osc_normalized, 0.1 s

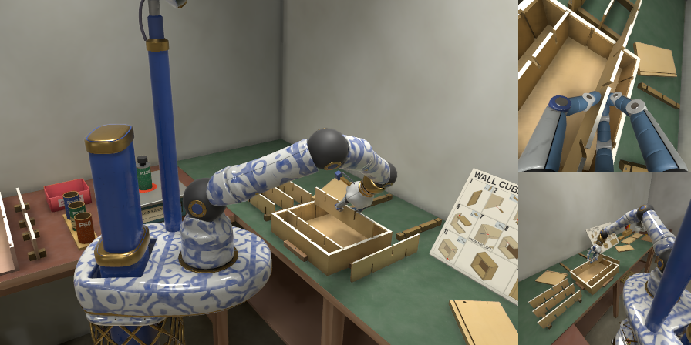R 474 314 113, -30 61 -73, 87 50 6, 0, tips 0 -14 145, 5 1 146, -5 1 146. Base. Camera 216 -1082 838, -2 92 -40, 100 1 -1

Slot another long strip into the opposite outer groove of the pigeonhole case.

[0.001, -0.001, -0.002, 0.000, 0.000, 0.000, 0.71, 0.000, -0.030, 0.021, 0.041, 0.020, 0.048, -0.041, 0.020, 0.048, 0.000, 0.000, 0.000]
